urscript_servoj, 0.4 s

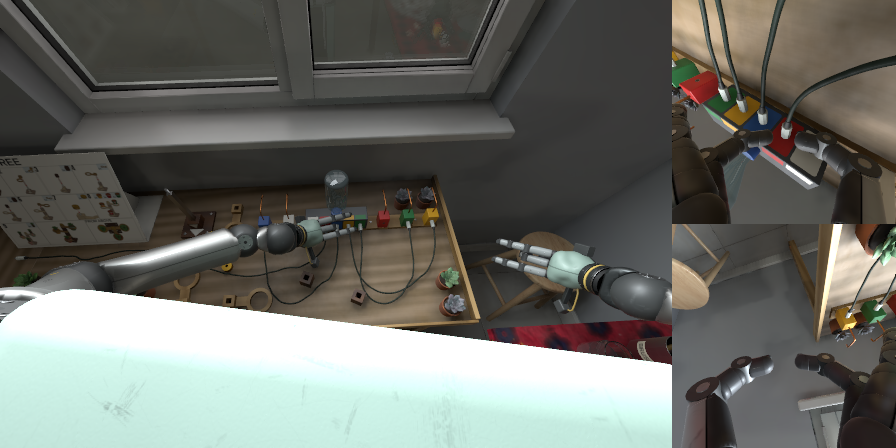R joints 68 100 -113 119 -7 -13 2, 430 -463 936, 62 12 -77, -3 99 13, 21, tips 0 -20 129, 23 102 129, 0 19 130, -23 103 129. L joints 20 44 -64 106 -14 -39 18, 492 90 819, 53 -37 -77, -16 85 -51, 22, tips 0 20 129, 23 -101 130, 0 -19 131, -23 -101 130. Torso joints 848. Base. Camera 119 6 1556, 48 6 -88, 12 -99 0
servoj([1.1894, 1.7433, -1.9718, 2.0778, -0.1221, -0.2336, 0.0310]) # right
rq_move(212) # right
set_thumb([0.000, -0.020, 0.129]) # right
set_index([0.023, 0.102, 0.129]) # right
set_middle([0.000, 0.019, 0.130]) # right
set_ring([-0.023, 0.103, 0.129]) # right
servoj([0.3564, 0.7678, -1.1174, 1.8489, -0.2387, -0.6758, 0.3082]) # left
rq_move(211) # left
set_thumb([0.000, 0.020, 0.129]) # left
set_index([0.023, -0.101, 0.130]) # left
set_middle([0.000, -0.019, 0.131]) # left
set_ring([-0.023, -0.101, 0.130]) # left
set_torso([0.848])
set_base([0.000, 0.000, 0.0000])

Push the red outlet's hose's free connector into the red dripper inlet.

servoj([1.1895, 1.7424, -1.9715, 2.0769, -0.1231, -0.2336, 0.0318]) # right
servoj([0.2495, 0.9262, -1.0809, 2.0871, -0.1826, -0.8733, 0.4206]) # left
rq_move(212) # left
set_index([0.023, -0.102, 0.129]) # left
set_middle([0.000, -0.019, 0.130]) # left
set_ring([-0.023, -0.102, 0.130]) # left
set_base([0.000, 0.000, -0.0001])
